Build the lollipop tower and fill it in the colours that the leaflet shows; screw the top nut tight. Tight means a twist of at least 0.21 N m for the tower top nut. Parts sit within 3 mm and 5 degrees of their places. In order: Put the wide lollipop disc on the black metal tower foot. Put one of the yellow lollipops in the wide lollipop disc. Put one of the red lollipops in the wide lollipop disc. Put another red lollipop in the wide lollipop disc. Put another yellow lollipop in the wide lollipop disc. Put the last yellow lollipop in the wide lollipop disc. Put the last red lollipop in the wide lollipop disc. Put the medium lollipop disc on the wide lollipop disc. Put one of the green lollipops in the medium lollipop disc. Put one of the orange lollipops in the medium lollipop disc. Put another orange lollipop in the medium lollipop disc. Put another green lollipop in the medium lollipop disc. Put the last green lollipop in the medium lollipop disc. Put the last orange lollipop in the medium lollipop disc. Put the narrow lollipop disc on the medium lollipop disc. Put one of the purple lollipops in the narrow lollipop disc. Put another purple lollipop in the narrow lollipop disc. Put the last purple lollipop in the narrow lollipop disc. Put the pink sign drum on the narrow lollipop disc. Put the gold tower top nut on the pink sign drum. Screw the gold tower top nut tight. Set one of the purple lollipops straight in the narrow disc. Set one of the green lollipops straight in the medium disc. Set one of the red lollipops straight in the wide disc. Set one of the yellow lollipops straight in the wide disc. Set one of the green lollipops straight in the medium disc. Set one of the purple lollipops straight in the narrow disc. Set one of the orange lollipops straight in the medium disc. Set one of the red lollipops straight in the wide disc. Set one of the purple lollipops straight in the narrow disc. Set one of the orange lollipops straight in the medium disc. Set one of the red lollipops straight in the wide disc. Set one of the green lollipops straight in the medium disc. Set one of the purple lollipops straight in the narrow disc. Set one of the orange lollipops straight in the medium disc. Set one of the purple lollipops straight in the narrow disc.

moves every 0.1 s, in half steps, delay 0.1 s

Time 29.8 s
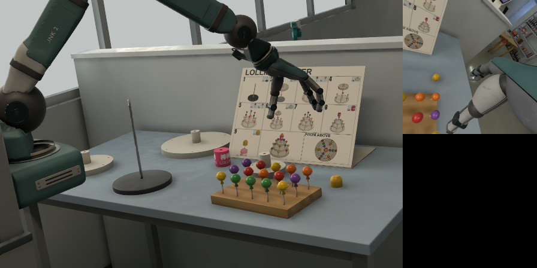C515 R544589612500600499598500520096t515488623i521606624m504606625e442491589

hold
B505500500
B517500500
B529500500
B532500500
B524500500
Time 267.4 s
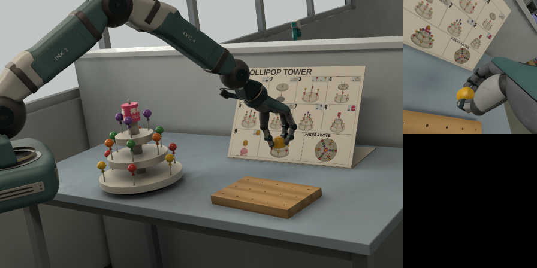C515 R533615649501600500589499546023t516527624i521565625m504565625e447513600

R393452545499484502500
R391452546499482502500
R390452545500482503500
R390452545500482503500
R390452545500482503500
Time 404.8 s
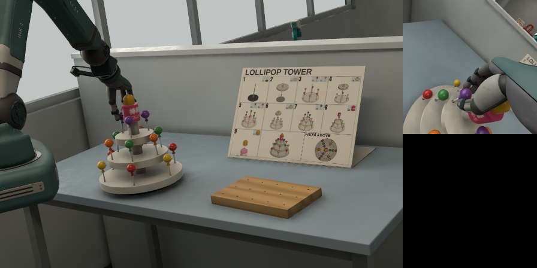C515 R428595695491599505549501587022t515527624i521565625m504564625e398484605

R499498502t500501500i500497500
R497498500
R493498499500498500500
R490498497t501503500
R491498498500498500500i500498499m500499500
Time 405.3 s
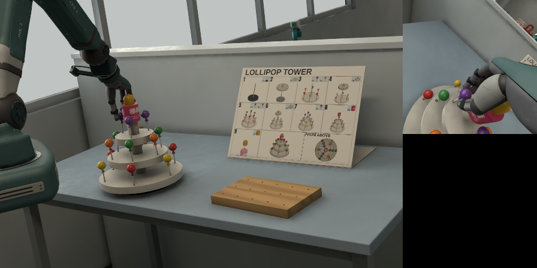C515 R427595695491599504549501587021t515527624i521563626m504564625e398484605

R493500499
R497502500
R498502499t500502500
R500502500t500501500
hold
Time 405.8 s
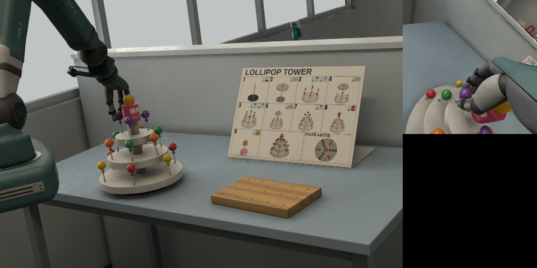C515 R426595695491599504548501588020t515528625i522563625m504563625e397483605

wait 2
Rt500501500i500499500
Rt500499500i500501500
Rt500497500i500503500m500503500
Rt500495500i500505500m500505500
Rt500495500i500506500m500507500
Rt500497500i500505500m500506500
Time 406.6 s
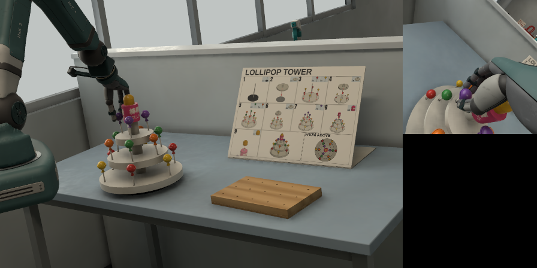C515 R426595695491599504548501588025t515525625i522566625m504565625e397483605

hold
hold
hold
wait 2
R500484500
R500466500
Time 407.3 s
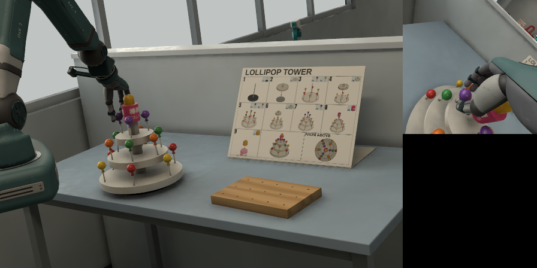C515 R426595695491599504548501588034t515522625i522571625m504571625e397483605

R498440499
R501422498
R503420497
R507430495500502500500
R520454486500506500500
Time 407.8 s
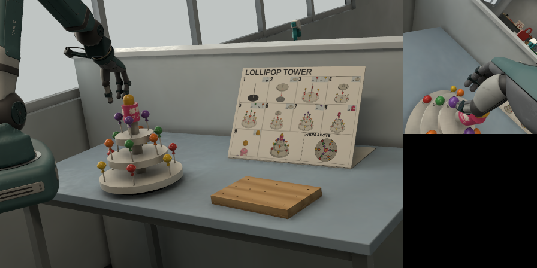C515 R426579694491599505548500588034t515522625i522571625m504571625e394479596

R538478474500510500500
R561496460500516500500
R578506449500520500500
R582516444498520499500
R577526447498520499500
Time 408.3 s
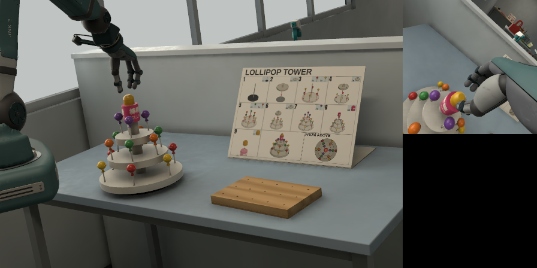C515 R438574686491599506558500582034t515522625i522571625m504571625e394477589

R558548460500514500500
R538570474500510500500
R520586486
R510594495
R505582497
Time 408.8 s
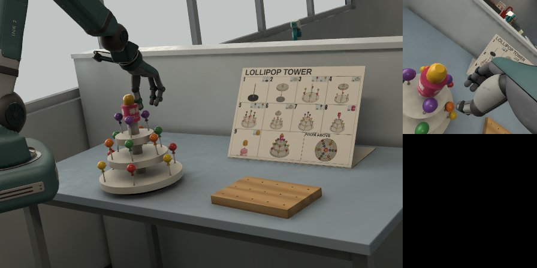C515 R450588678491599507567501574034t515522625i522571625m504571625e400480594

R503564497
R500552497
R500546497
R500540500500500500500
R500530500
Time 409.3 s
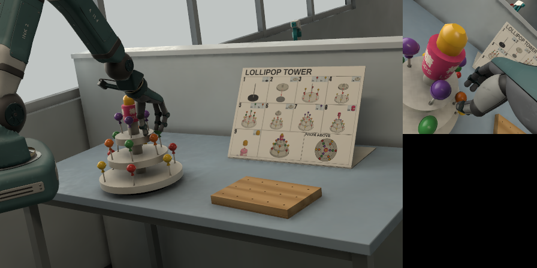C515 R450606677492599507567501574034t515522625i522571625m504571625e407486604

R500516500
hold
hold
hold
Rt500507499i499496500m500496500
hold
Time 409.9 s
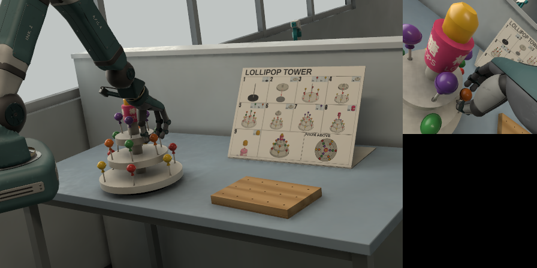C515 R450610677492599507567501574033t515522625i522571625m504571625e409487606

Rt500506500i500496500m500496500
Rt501500500i501500500m500501500
Rt500501500i500499500m500500501
Ri500498500m500497500
Rt500502500i499498500m500499500
Rt500502500i500499500
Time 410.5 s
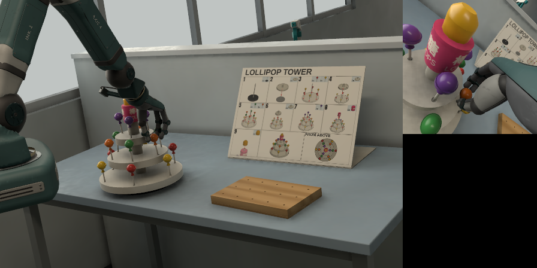C515 R450610677492599507567501574023t515528624i521566625m504567626e409487606

Ri500499500m500499500
hold
R503500500i500498500
Rt500502500m500499500
R506498500m500499500
R508498499500502500500
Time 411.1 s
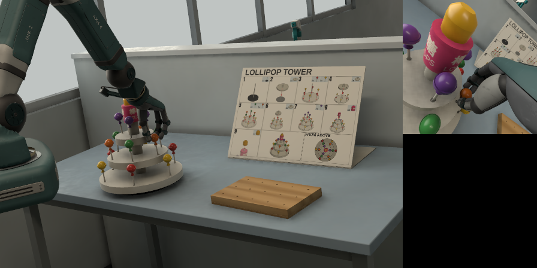C515 R451610677492599506567501574021t515529624i521565626m504565625e409487606

R508500499i500497499
Ri500498499
R503502500m500499500
Ri500499500
R500504500
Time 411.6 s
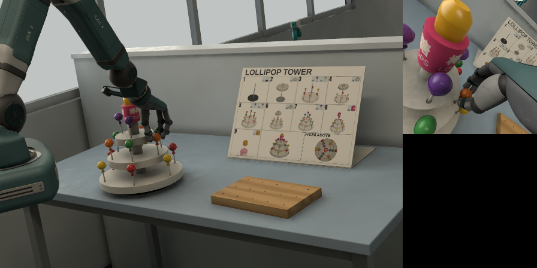C515 R452610677492599507568501574020t515529625i521565625m504564625e410488606

hold
Rt500501500
hold
hold
hold
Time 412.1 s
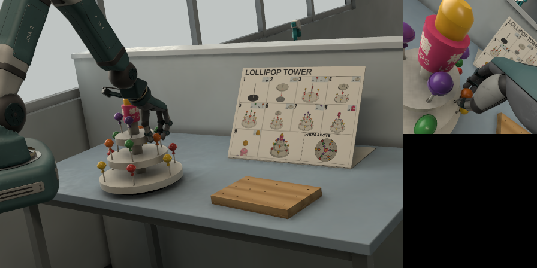C515 R452611677492599507568501574020t515529625i521564625m504564625e410488607

Rt500501500i500501500
Rt500498500i500503500m500502500
Rt500496500i500505500m500505500
Rt500492500i500506500m500508500
Rt500494500m500506500
Rm500503500
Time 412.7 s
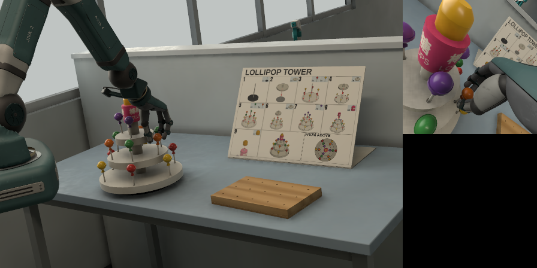C515 R452611677492599507568501574031t515524625i521570625m504570625e410488607

hold
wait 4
R500482500
R500464500
R500446500500502503500
R502436501499506507500
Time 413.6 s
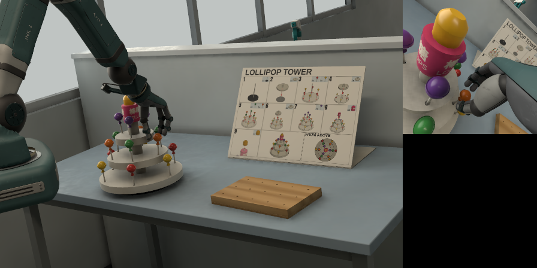C515 R452607677492599507568501574034t515522625i521571626m504572626e408486605

R505446504497516516500
R506464508495528525500
R508480509494538532500
R508486509491544535500
R506488508490544533500
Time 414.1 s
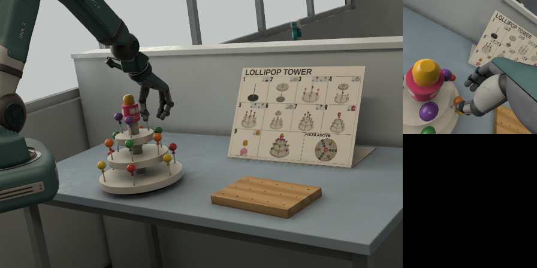C515 R453595679476597507579515559034t515522625i521571626m504572626e406483600

R505488510490546531500
R505490510488548529500
R506490508487548528500
R506488508485548527500
R503488508485548524500
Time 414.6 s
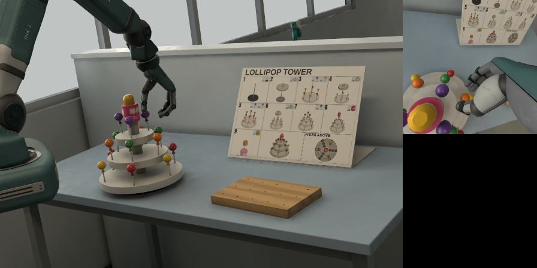C515 R453592682453587514588544518034t515522625i521571626m504572626e409487605

R503490508482550521500
R503488508480550520500
R501488508479550519500
R499488510476548516500
R499488510475548513500
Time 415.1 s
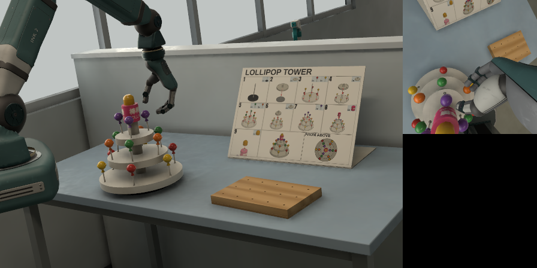C515 R454588684445580524574560470034t515522625i521571626m504572626e413492611

R499488510474550512500
R499488510474546509500
R501488508474542506500
R499494507480530504500
R496500505487516502500
